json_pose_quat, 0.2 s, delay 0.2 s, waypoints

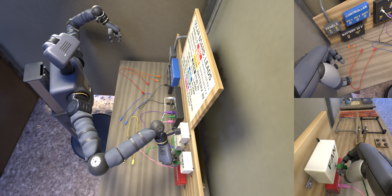R 492 -629 256, 56 -32 -76, -50 -86 -1, 0, tips 15 38 123, 15 60 126, 7 45 63, -10 43 56, -22 42 51. L 381 292 362, -6 -25 -97, -97 26 -1, 24, tips 16 -20 125, 15 -74 126, 6 -43 74, -10 -40 66, -22 -39 59. Base. Camera 247 -742 1116, 21 52 -83, 95 -32 5
{"right": {"position": [0.492, -0.629, 0.256], "rotation": [0.087, 0.906, -0.247, 0.332], "gripper": 0.000, "thumb": [0.015, 0.038, 0.123], "index": [0.015, 0.060, 0.126], "middle": [0.007, 0.045, 0.063], "ring": [-0.010, 0.043, 0.056], "little": [-0.022, 0.042, 0.051]}, "left": {"position": [0.381, 0.292, 0.362], "rotation": [0.100, 0.604, -0.786, 0.083], "gripper": 0.024, "thumb": [0.016, -0.020, 0.125], "index": [0.015, -0.074, 0.126], "middle": [0.006, -0.043, 0.074], "ring": [-0.010, -0.040, 0.066], "little": [-0.022, -0.039, 0.059]}, "base": [0.000, 0.000, 0.000]}

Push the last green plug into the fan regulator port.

{"right": {"position": [0.505, -0.631, 0.254], "rotation": [0.090, 0.904, -0.254, 0.331], "thumb": [0.019, 0.069, 0.107], "index": [0.023, 0.026, 0.107]}, "left": {"position": [0.385, 0.290, 0.361], "rotation": [0.102, 0.607, -0.784, 0.081], "little": [-0.021, -0.039, 0.059]}}
